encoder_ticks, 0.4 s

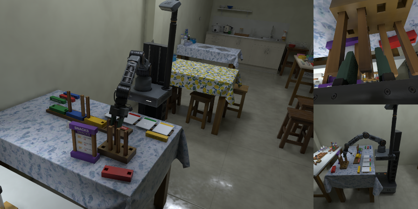R joints -17 54 64 -8 41 -161, 694 171 179, 37 2 -93, -5 100 0, 34. Torso joints 553. Base. Camera 1620 806 839, -83 -36 -42, -43 90 8
1860,2663,2780,1956,2510,217,34,553,0,0,2048

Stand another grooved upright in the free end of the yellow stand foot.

1859,2669,2781,1954,2502,219,0,553,0,0,2048
